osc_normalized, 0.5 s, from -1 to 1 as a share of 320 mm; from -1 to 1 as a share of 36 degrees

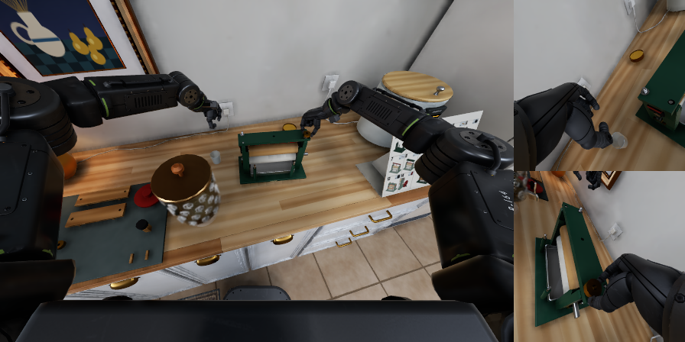R 661 -197 221, -5 2 -100, 64 77 -2, 12, tips 11 21 104, 13 54 106, 6 38 52, -9 36 47, -18 35 43. L 674 153 251, -4 -8 -100, -97 23 2, 15, tips 14 -20 90, 15 -59 92, 5 -37 62, -8 -34 55, -18 -33 50. Base. Head 0 52. Camera 131 0 658, 61 0 -79, 0 -100 0

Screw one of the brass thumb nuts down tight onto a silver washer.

[-0.002, -0.004, 0.000, -0.003, 0.003, -0.580, 0.99, 0.006, 0.000, 0.000, 0.000, 0.000, 0.000, 0.000, 0.000, 0.000, 0.000, 0.000, 0.000, 0.000, 0.000, 0.000, -0.001, -0.001, 0.001, 0.000, 0.000, 0.000, 0.63, 0.000, 0.000, 0.000, 0.000, 0.000, 0.000, 0.000, 0.000, 0.000, 0.000, 0.000, 0.000, 0.000, 0.000, 0.000, 0.000, 0.000, 0.000, 0.000, 0.000]
